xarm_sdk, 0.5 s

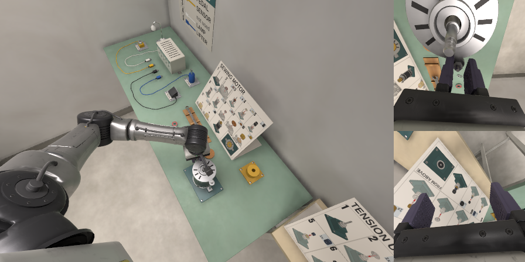R 326 -512 1108, 18 1 -98, -71 69 -13, 94. L 401 245 1002, 0 1 -100, -87 50 1, 20. Base. Head 45 61. Camera 206 46 1731, 34 34 -88, 71 -71 0
right.set_servo_cartesian([325.8, -511.8, 1108.2, -172.6, 7.5, -132.9])
right.set_gripper_position(850)
left.set_servo_cartesian([401.4, 245.2, 1002.1, 179.5, 0.2, -120.0])
left.set_gripper_position(183)
base.move(0.0, 0.0, 0.0)
head.move(45.1, 61.1)

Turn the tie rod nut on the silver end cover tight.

right.set_servo_cartesian([326.0, -511.8, 1108.3, -172.6, 7.5, -132.9])
left.set_servo_cartesian([401.9, 245.6, 1001.5, 180.1, 0.4, -90.1])
left.set_gripper_position(2)
